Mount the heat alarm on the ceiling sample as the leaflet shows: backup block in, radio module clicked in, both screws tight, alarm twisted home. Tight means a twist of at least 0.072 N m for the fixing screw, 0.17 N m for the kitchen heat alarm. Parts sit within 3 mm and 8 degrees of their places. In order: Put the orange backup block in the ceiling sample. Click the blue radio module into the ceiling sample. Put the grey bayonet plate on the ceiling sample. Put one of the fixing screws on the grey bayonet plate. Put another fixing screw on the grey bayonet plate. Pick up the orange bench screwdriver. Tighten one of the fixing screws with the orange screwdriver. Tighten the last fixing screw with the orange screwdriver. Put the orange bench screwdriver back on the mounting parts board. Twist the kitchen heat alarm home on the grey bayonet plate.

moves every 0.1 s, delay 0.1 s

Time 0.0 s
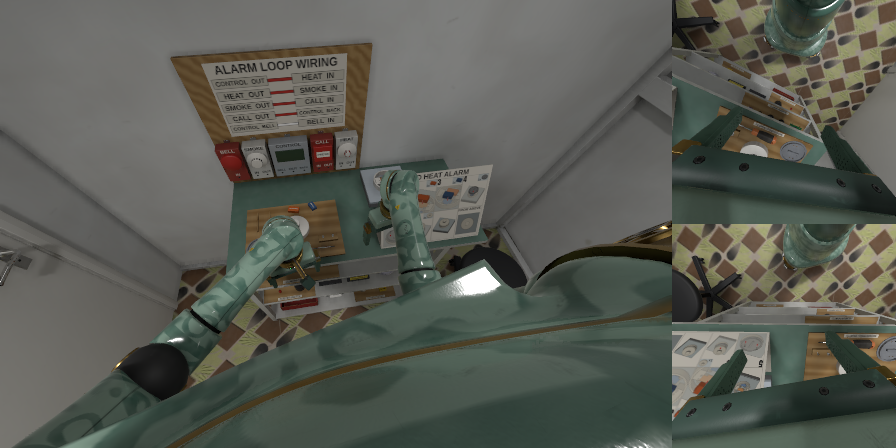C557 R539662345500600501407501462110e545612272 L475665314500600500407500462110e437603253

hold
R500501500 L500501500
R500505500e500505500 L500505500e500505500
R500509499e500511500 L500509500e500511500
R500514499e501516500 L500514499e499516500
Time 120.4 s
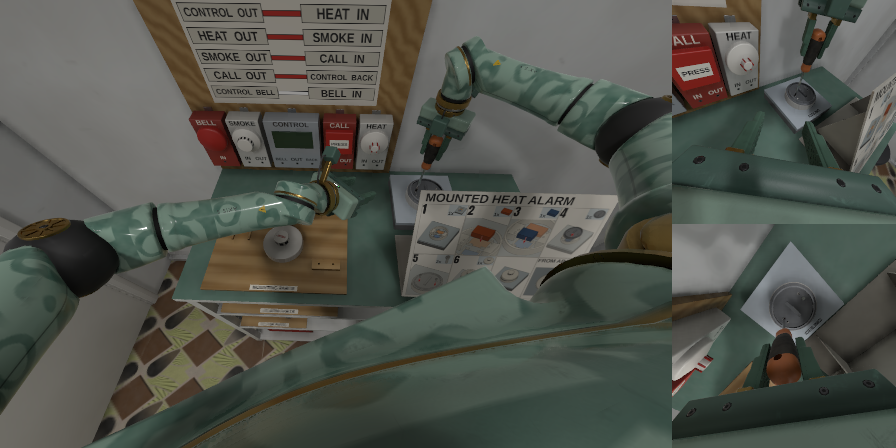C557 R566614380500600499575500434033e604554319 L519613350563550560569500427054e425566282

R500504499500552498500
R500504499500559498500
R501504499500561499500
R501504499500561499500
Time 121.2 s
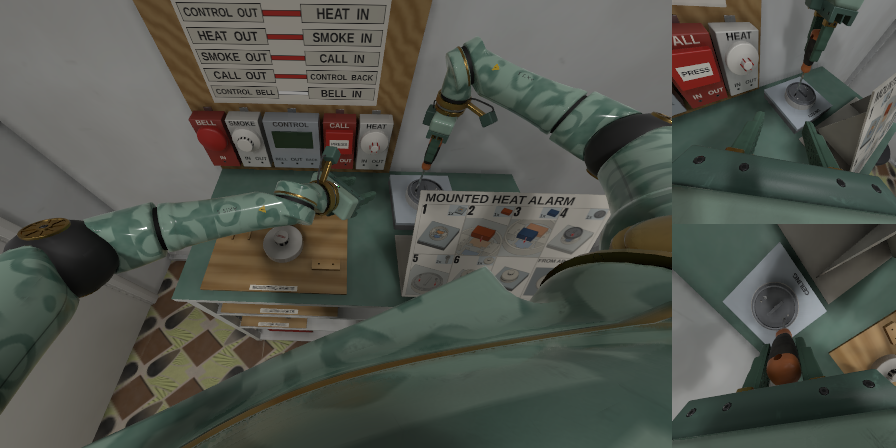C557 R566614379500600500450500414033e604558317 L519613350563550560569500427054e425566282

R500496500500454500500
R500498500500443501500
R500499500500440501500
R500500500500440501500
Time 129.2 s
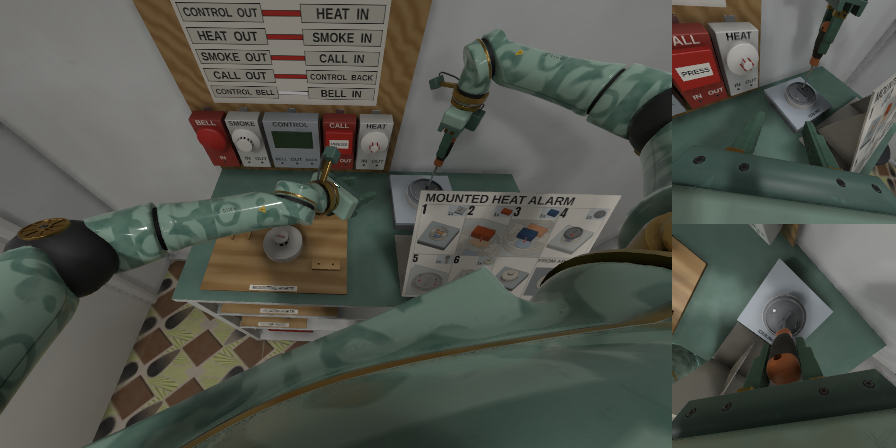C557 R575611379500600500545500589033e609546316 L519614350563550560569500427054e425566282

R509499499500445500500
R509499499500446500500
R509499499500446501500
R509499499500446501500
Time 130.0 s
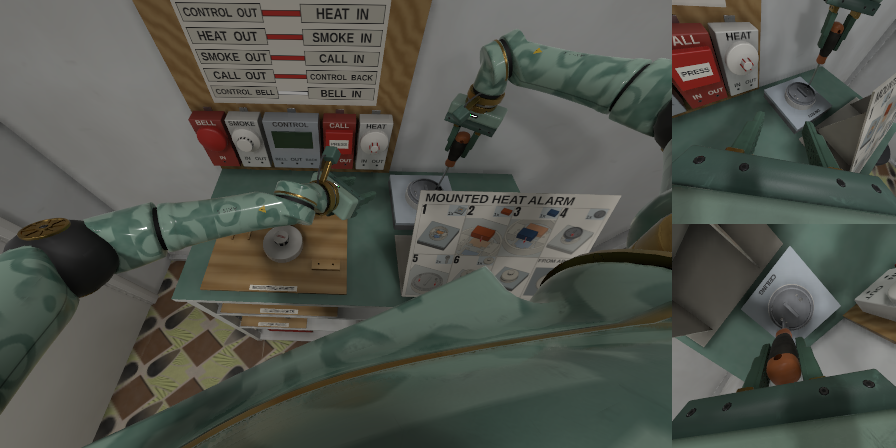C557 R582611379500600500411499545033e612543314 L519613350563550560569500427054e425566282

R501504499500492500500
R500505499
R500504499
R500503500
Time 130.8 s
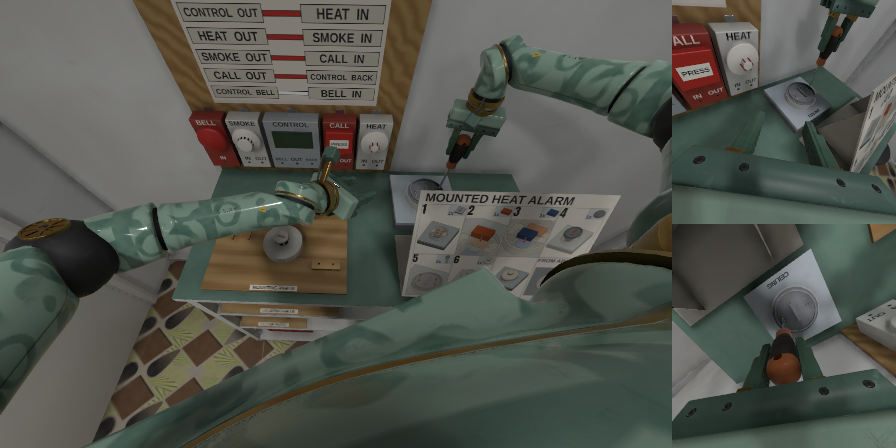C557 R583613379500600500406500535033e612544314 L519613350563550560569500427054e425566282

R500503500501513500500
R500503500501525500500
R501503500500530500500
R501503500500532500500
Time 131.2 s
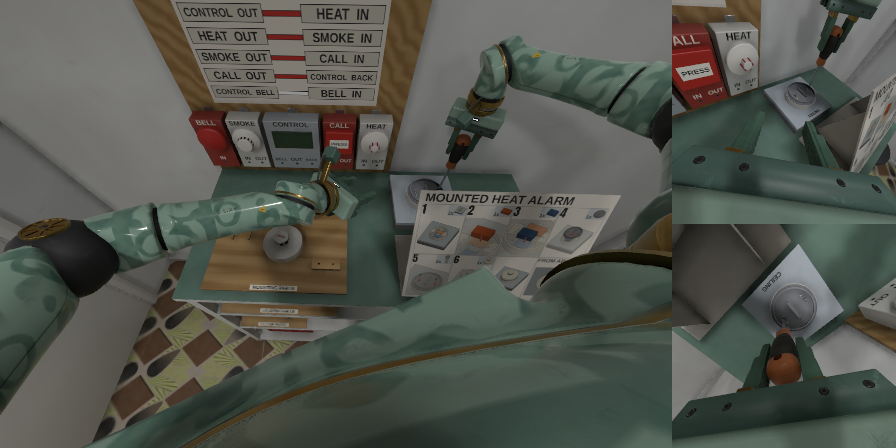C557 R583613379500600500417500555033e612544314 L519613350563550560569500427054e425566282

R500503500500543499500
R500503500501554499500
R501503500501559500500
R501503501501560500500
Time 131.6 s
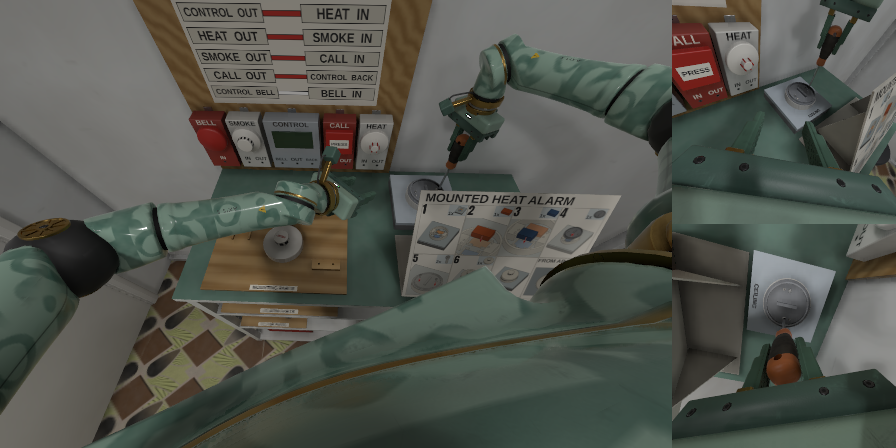C557 R583613379501600500470500595033e612545314 L519613350563550560569500427054e425566282

R501504501500560500500
R500504501500561499500
R500504500501561499500
R501503500501560499500
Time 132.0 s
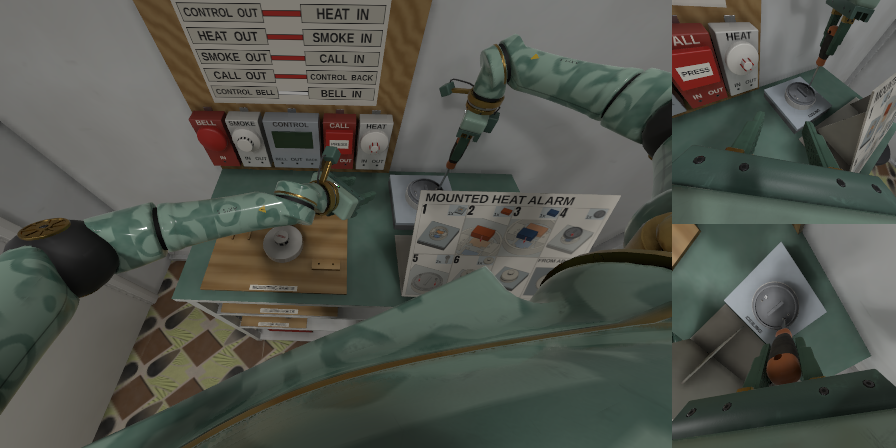C557 R583613379500600500565500576033e611547314 L519613350563550560569500427054e425566282

R501503500501560500500
R501503500501560499500
R500503500501560499500
R501503500500560499500
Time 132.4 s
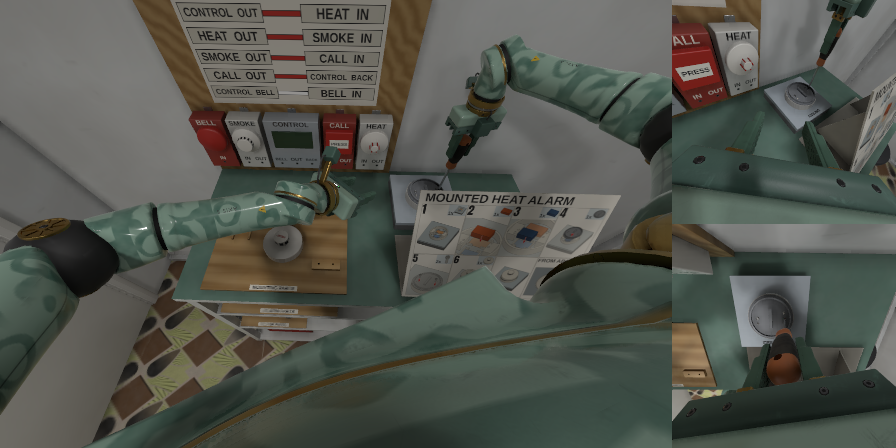C557 R583613379500600500600500498033e612549313 L519613350563550560569500427054e425566282

R501503500500561499500
R501503500501561499500
R500503500501560499500e500501500
R500503500501560499500
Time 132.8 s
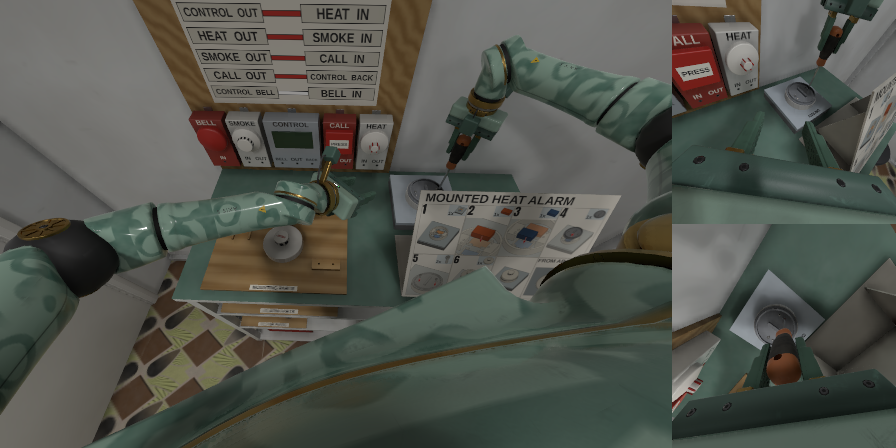C557 R583613379500600500569500428033e612550313 L519613350563550560569500427054e425566282

R501503500500560500500
R501503500500560500500
R500503500500560499500
R500502500501556499500
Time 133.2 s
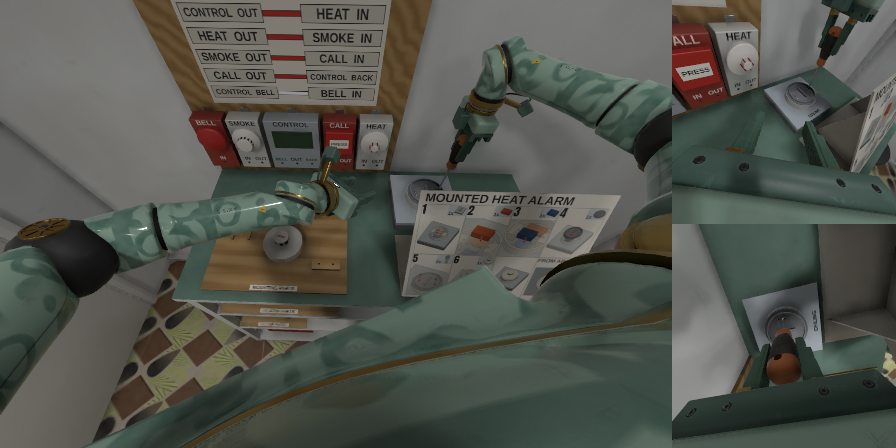C557 R583613379500600500488500401033e612551313 L519613350563550560569500427054e425566282

R500497500501536499500
R501493500500509500500
R501493501500478500500
R500496500500454501500
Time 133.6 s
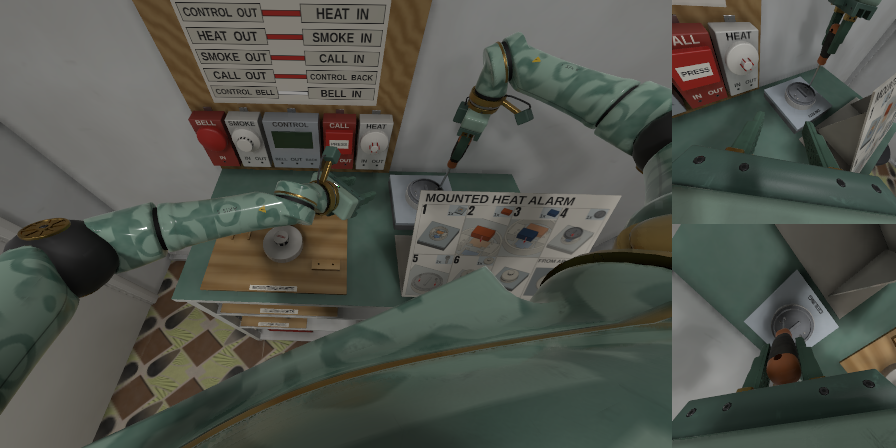C557 R583612379500600500461500408033e612551312 L519614350563550560569500427054e424566282

R499498499500443501500
R500499500500441500500
R500500500500441500500
R500500500500441501500
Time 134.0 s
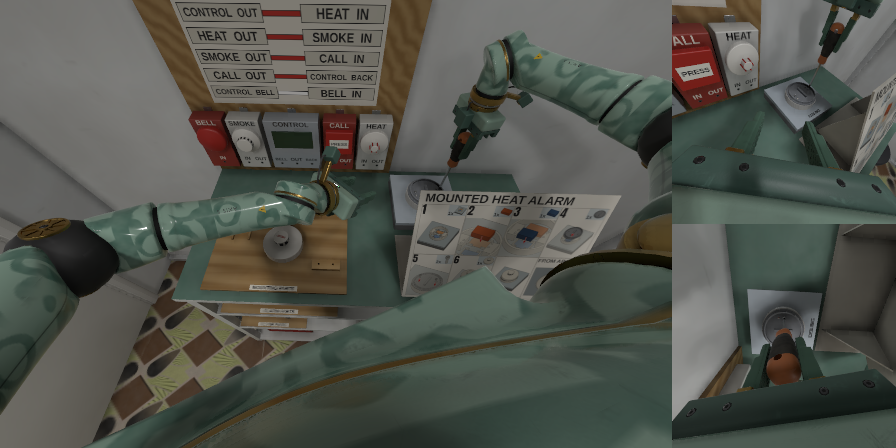C557 R583612379500600500545500411033e612549313 L519614350563550560569500427054e424566282

R500500500500440501500
R499499500501440501500
R500499500501441500500
R500499500500441500500
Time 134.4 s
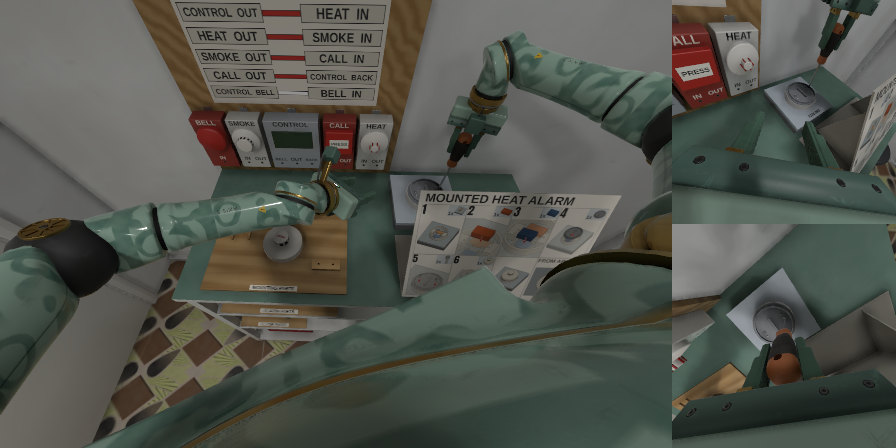C557 R583612379500600501598500479033e612548313 L519614350563550560569500427054e425566282

R499500500500440500500
R499500500500441501500
R500499499500441501500
R500499499500441500500
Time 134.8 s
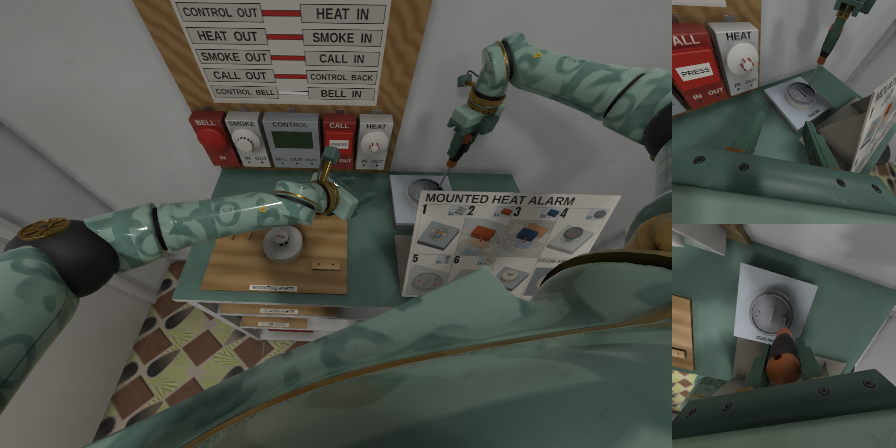C557 R583612379500600500584500554033e612547313 L519614350563550560569500427054e425566282

R500500499500441500500
R499500499500440500500
R499499499500440500500
R500499499499441500500
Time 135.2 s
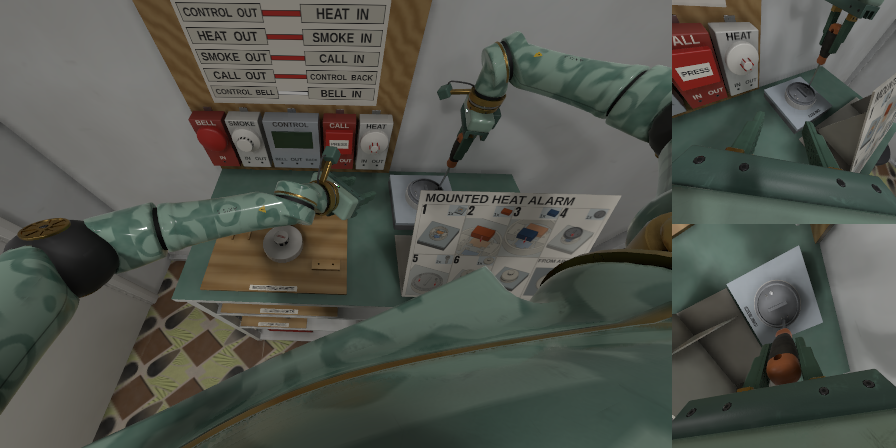C557 R583612379500600501510499599033e612546313 L519614350563550560569500427054e425566282

R500499499499441501500
R500500499499441501500
R500499499500440500500
R500500499500444500500
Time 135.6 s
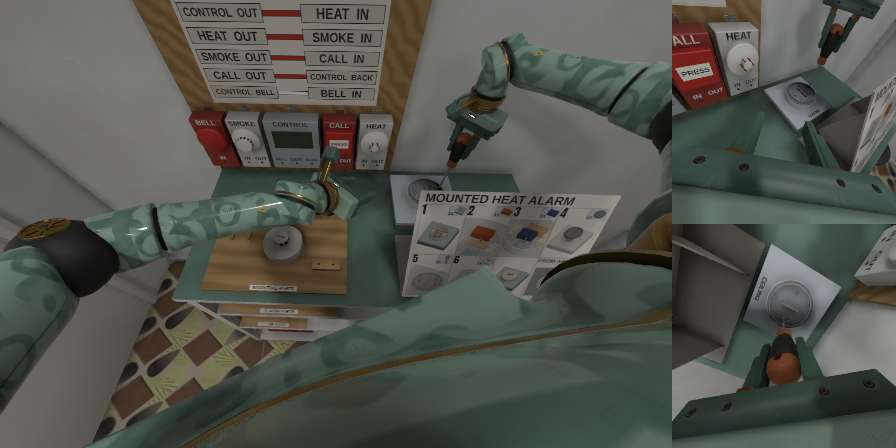C557 R583612379500600500430500571033e612545314 L519614350563550560569500427054e425566282

R500503499500465500500
R500506500
R500505500500498500500
hold
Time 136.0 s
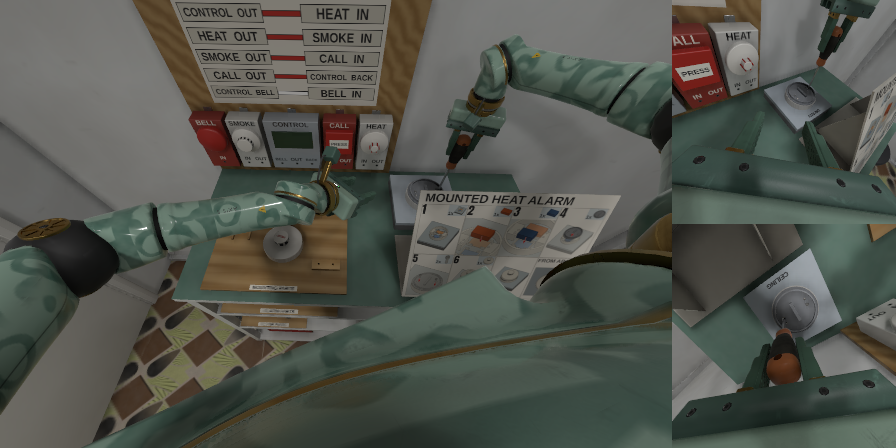C557 R583613379500600500406500535033e611544314 L519613350563550560569500427054e425566282

hold
R501503500501525500500
R501503500501550499500
R500503500500560499500
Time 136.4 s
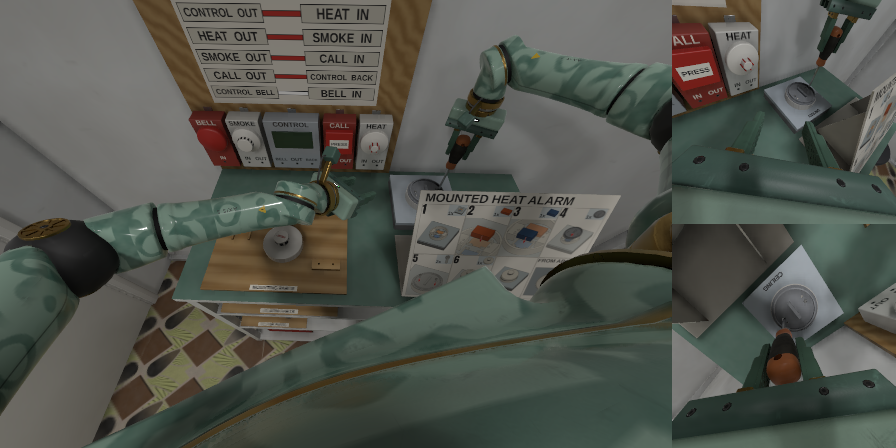C557 R583613379500600500424500565033e612545314 L519614350563550560569500427054e425566282

R501503500500561499500
R501503500501560500500
R501503500501560500500
R500503500500561499500
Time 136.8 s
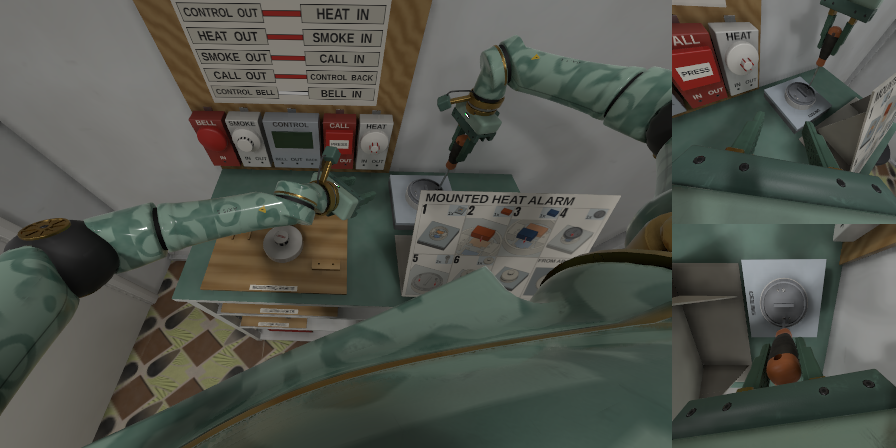C557 R583613379500600500492500600033e612546314 L519613350563550560569500427054e425566282

R500503501500561499500e500500499
R501503500501560499500
R501503500501561500500
R501503500501561500500
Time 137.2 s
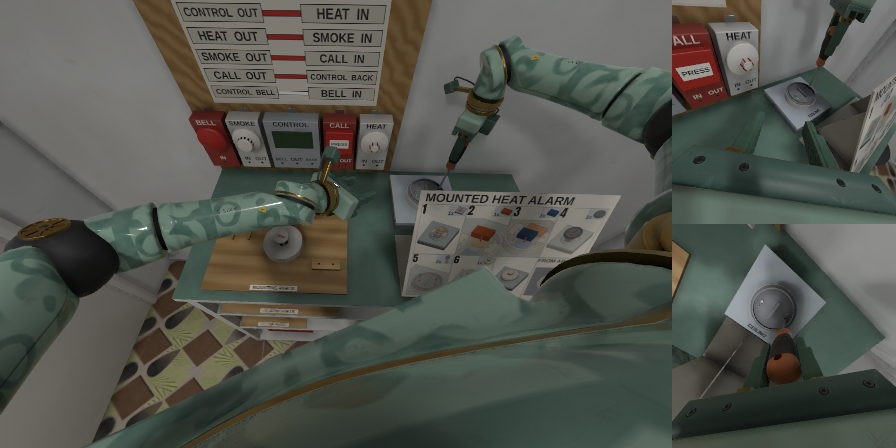C557 R583613379500600500580500560033e612547314 L519613350563550560569500427054e425566282

R501503501500561499500
R501503501500561499500
R501503500501561499500
R501503499501560499500
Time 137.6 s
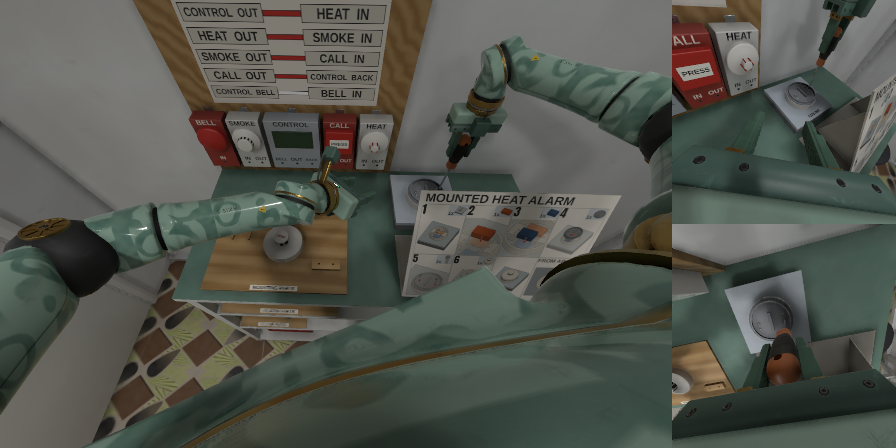C557 R583613379500600499599500486033e611548314 L519613350563550560569500427054e425566282

R501503500501560499500
R500503500500560499500
R500503500500561499500
R501503500501561499500
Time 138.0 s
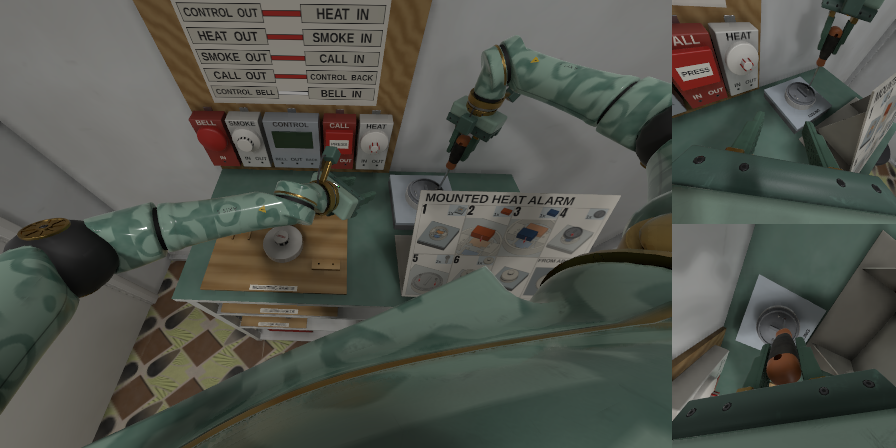C557 R583613379500600500542500409033e611550313 L519613350563550560569500427054e425566282

R501503499501561499500
R501503500501560499500
R500503500500556499500
R500498500500536499500
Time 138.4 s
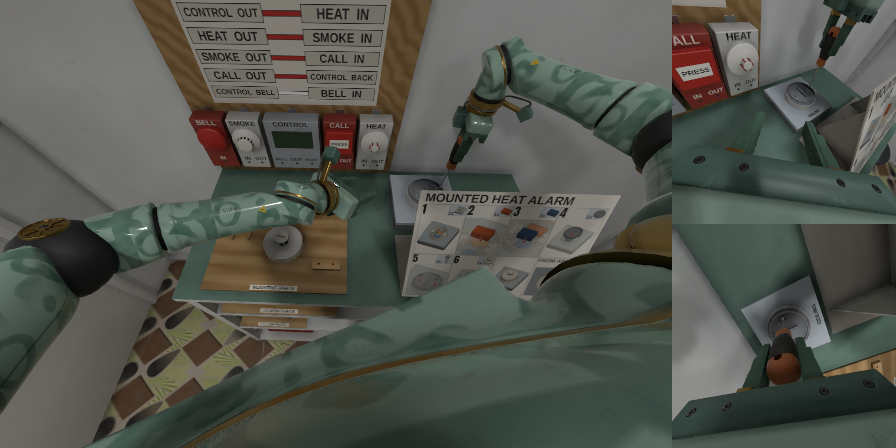C557 R583613379500600500458500409033e611552313 L519613350563550560569500427054e425566282

R501493500500510500500
R501493500500479501500
R500496499500454501500
R500498500501442500500
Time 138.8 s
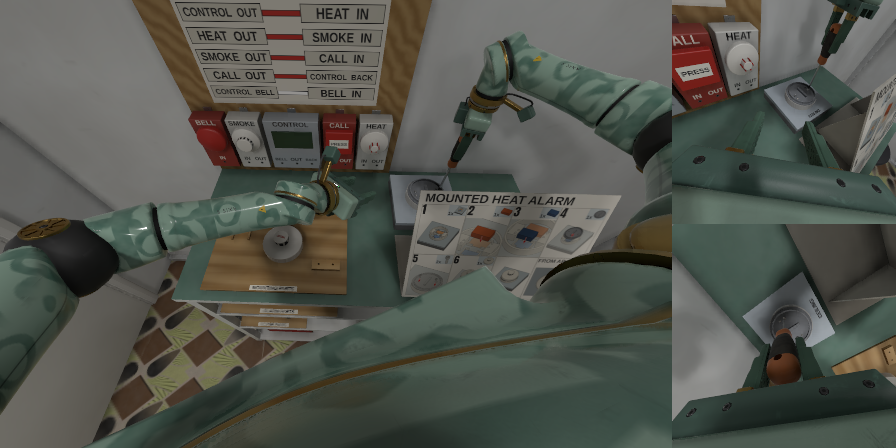C557 R583612379500600500470500405033e612551312 L519613350563550560569500427054e424566282

R500500500501440500500
R500500500500441500500
R500499500500441500500
R499499500500440501500
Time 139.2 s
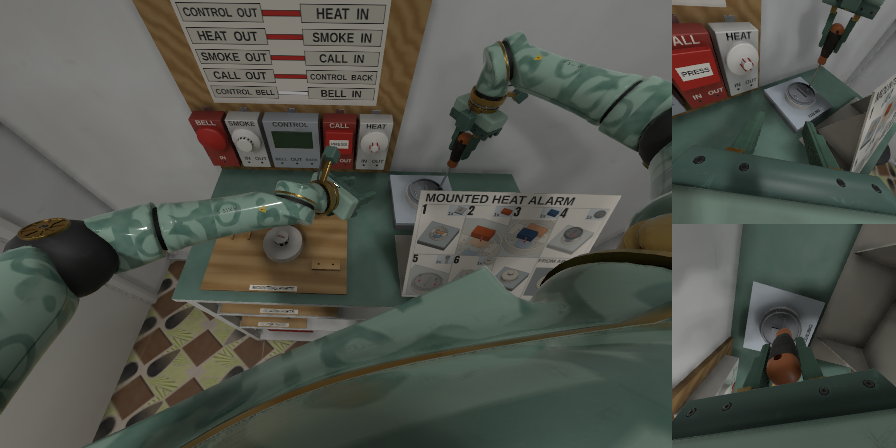C557 R583612379500600500555500416033e612549313 L519613350563550560569500427054e424566282

R499500500500440501500
R500499500500441500500
R500499500500441500500
R499500499500441501500
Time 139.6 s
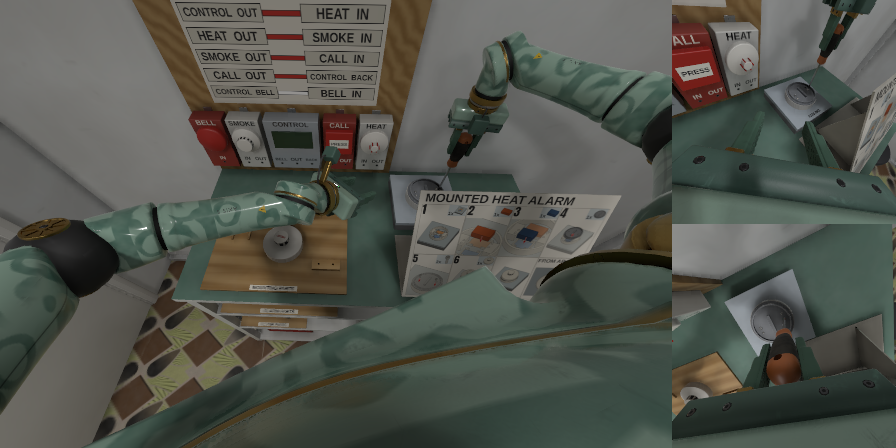C557 R583612379500600500600500490033e612548313 L519614350563550560569500427054e425566282

R499500499500441501500
R500499500500440500500
R500499499500440500500
R499499499500441501500
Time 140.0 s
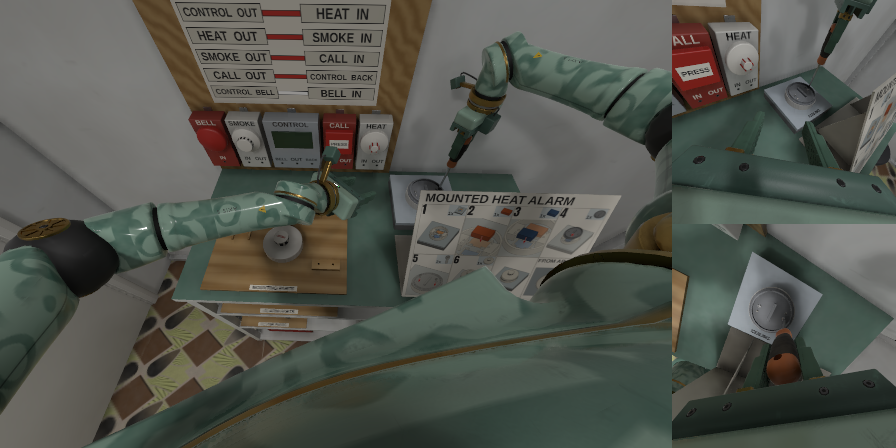C557 R583612379500600500570499572033e612547313 L519613350563550560569500427054e424566282

R500500499500441501500
R500500499500440500500
R500499499500441500500
R500499499499441500500
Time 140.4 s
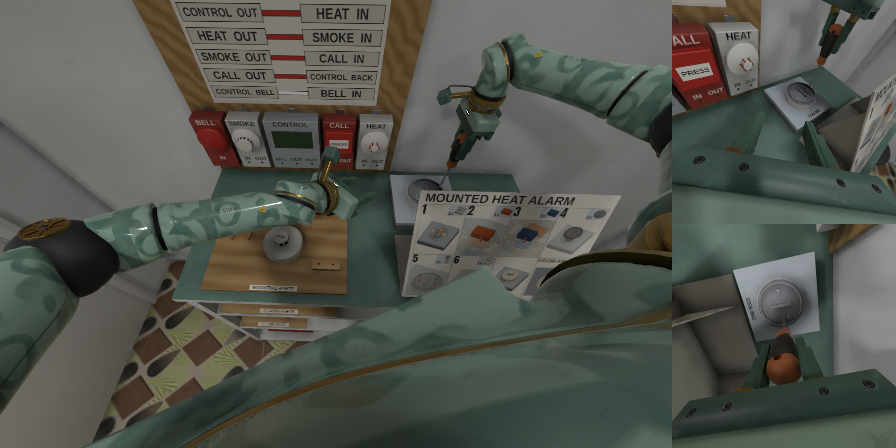C557 R583612379500600501477499597033e612545313 L519614350563550560569500427054e425566282

R500499499499440500500
R500500499500440500500
R500500499500445501500
R500503499500466501500
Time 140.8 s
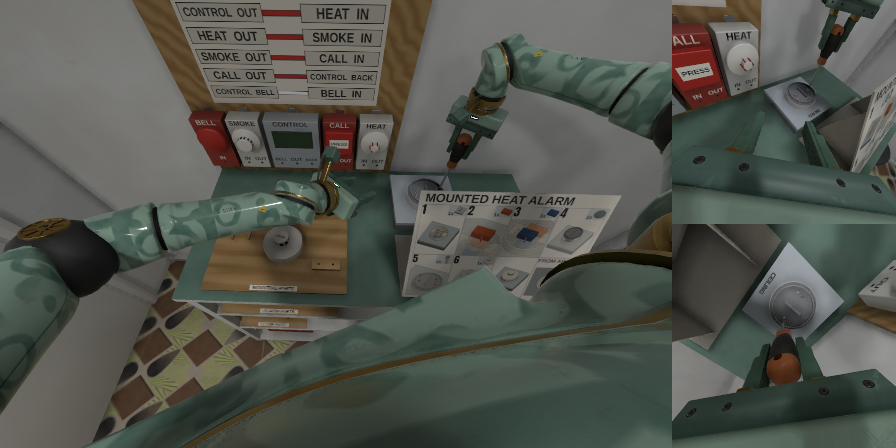C557 R583612379500600500416500554033e612544313 L519614350563550560569500427054e425566282

R500506499500487500500
R500505500
hold
hold
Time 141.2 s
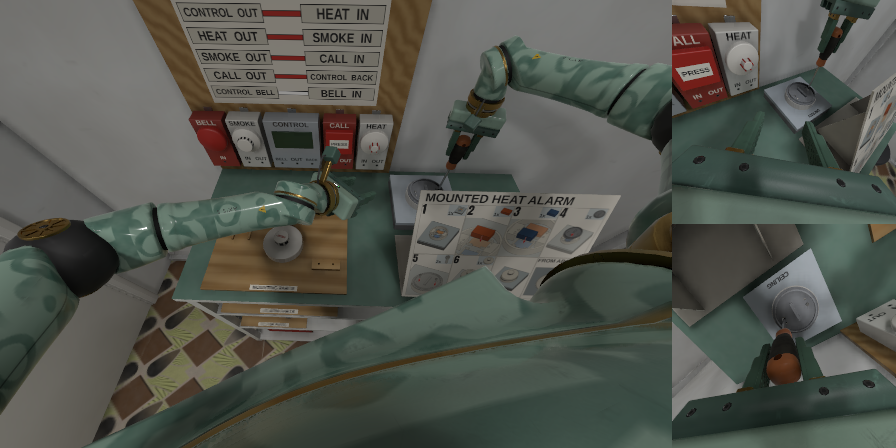C557 R583614379500600500406500535033e612545314 L519613350563550560569500427054e425566282

R501503500500525500500
R501503500500550499500
R500503500500560499500e499500501
R500503500500560499500
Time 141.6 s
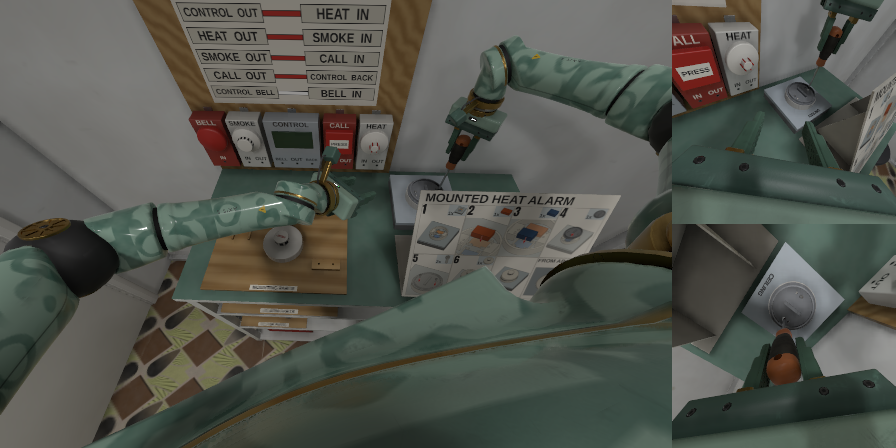C557 R583614379500600500432500573033e612545314 L519613350563550560569500427054e425566282

R501503500501561499500
R501503500501561500500
R501503500500561500500
R501503500500561499500
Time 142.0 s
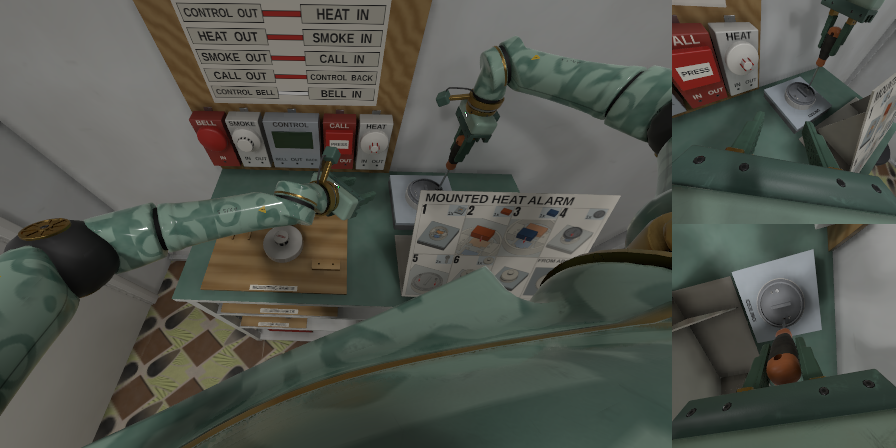C557 R583614379500600500525500597033e611546314 L519614350563550560569500427054e425566282

R501503500500561499500
R501503500501561499500
R501503500501560499500
R501503500500560499500
